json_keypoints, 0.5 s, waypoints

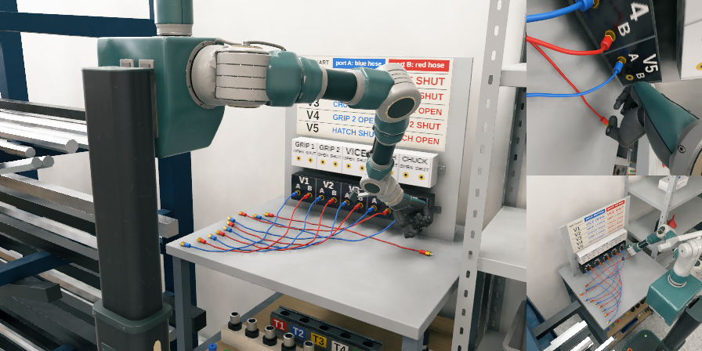R 639 -317 42, -5 -48 -88, 100 -10 -1, 5, tips 17 32 106, 18 62 108, 6 43 74, -10 40 66, -21 39 60. Base. Camera -651 -736 562, 78 57 -26, 59 -81 0
{"arm": {"points": [645.4, -260.3, 147.2, 626.5, -316.2, 41.9, 651.8, -318.6, 41.7], "thumb": [17.2, 32.1, 105.9], "index": [18.1, 61.7, 107.5], "middle": [6.3, 43.3, 74.0], "ring": [-9.8, 40.2, 66.3], "little": [-21.4, 39.0, 59.8]}, "base": [0.0, 0.0, 0.000]}

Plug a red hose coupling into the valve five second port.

{"arm": {"points": [637.3, -276.5, 103.6, 620.6, -332.7, -1.9, 645.9, -334.1, -2.1], "thumb": [17.3, 31.2, 105.8], "index": [18.0, 61.8, 107.5], "middle": [6.0, 43.5, 74.3], "ring": [-9.9, 40.6, 66.0], "little": [-21.1, 39.0, 60.3]}, "base": [-0.1, 0.0, 0.000]}
